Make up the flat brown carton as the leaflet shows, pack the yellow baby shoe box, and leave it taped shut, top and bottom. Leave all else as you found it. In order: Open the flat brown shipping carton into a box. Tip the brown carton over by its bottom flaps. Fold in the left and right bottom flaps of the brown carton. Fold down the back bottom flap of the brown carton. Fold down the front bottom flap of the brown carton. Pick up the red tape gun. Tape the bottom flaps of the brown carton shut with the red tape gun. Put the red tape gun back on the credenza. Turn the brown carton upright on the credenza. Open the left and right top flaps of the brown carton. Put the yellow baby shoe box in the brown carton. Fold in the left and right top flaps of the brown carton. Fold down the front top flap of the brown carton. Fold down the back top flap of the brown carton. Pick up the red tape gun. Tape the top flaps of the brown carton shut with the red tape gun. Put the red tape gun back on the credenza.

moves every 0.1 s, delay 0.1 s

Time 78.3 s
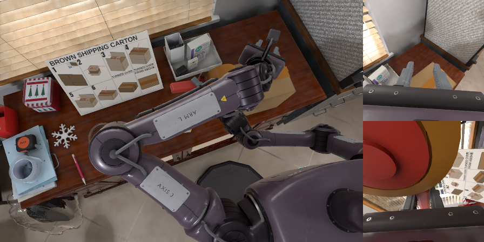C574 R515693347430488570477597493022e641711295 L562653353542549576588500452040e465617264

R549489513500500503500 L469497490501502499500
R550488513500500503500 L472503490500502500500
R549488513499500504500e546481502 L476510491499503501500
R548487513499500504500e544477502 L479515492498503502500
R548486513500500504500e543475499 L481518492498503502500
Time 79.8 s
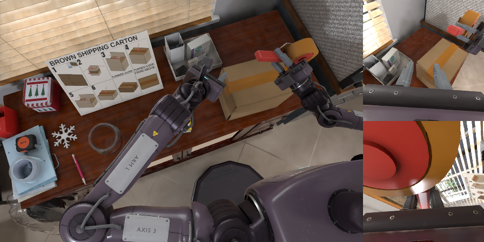C574 R579677365433478571457589487022e695677291 L530670343549556567580500441040e452634235

hold
R501499498
R502500498 L500499499
hold
hold
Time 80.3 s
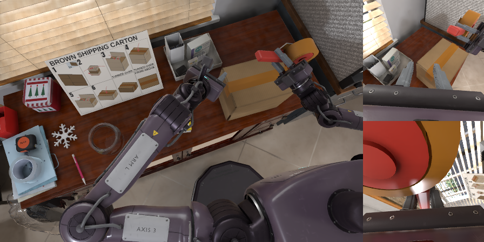C574 R579677365433478571457589487022e695676291 L530670343549556567580500441040e452634236

hold
R508507506494502499500 L503504497502500499540
R516515513487505499500 L505509496505499498540
R519518515484505499500 L506511495506498498540
R519518514484505499500 L506510495506498498540
R519518514484506499500 L505510495506499498540
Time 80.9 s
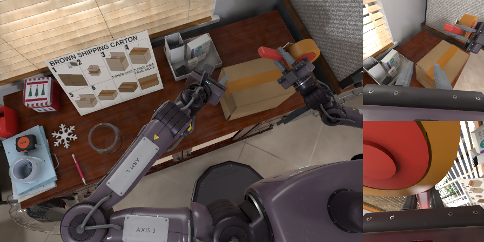C574 R586684370438493578455585472022e698671290 L533674342549550571582502442056e451638233

R519519514483505499500 L505511495506499498540
R519518514484505499500 L505510495506499498533
R519518514484505499500 L505510495506499498500
R519518513484505499500 L505511495506499498500
R519518513484505499500 L506510495506499498500
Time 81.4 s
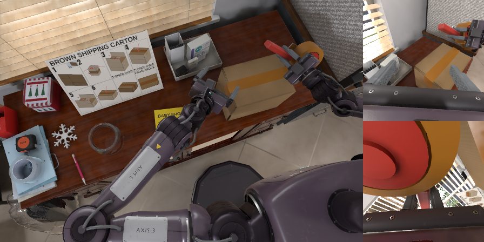C574 R595694378445516582451573453022e701663290 L535680340549541577583505444110e451641230

R518518513484505499500 L506510495507499498500
R518518512483504498500 L506510495507499498500
R519518512483505498500 L505510495506498497500
R520518511483505499500 L505510495506498497500
R519518511483505499500 L506510495506499498500
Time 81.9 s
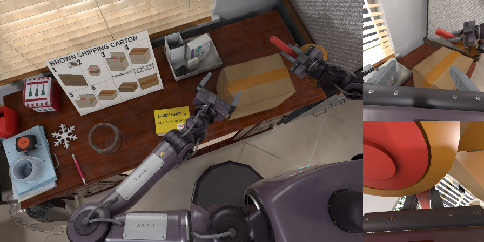C574 R606707387454544577445553436022e701658292 L539686338548528583585508448110e451647231

R518517511483505499500 L505510495506499498500
R518517511484505499500 L505511495506499498500
R518517510484504499500 L505511495506499498500
R518517510483504499500 L505510494506499498500
R519517511483505499500 L505510494506498498500e503511517
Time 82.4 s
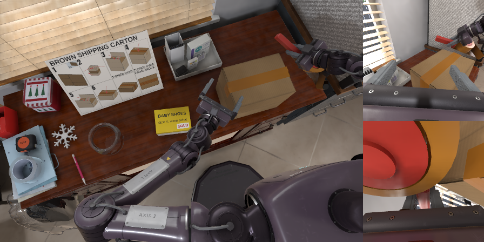C574 R617717394460567563438531428022e697664297 L542693336548517586586511450110e452653236

R518517510483505499500e483511521 L505510495506498498500
R518517510483505499500 L505510495506499498500
R516519510485505499500 L505509494506499497500
R513523509487504499500 L503508495505499498500
R508528509490503499500 L502506496504499499500
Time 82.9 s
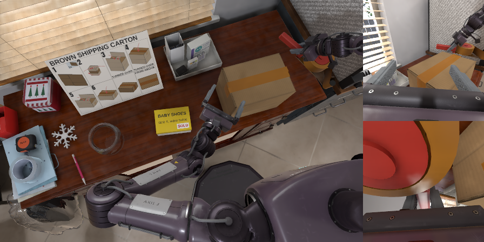C574 R626727400464582545432509428022e690668305 L545698334546506589588513454110e454659242

R505533510492502499500 L502504497503500499500
R501538511 L501502497
R498542511498501498500 L500500498
R496544511 L500500498
R496542510
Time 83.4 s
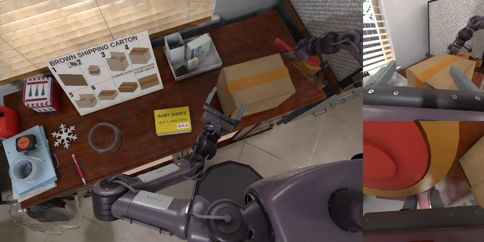C574 R628748407465587535430500429022e678676313 L546700333545502589588514455110e455662244

R498532505
R500520501
R501514498
R500513498500500500533
R499507498
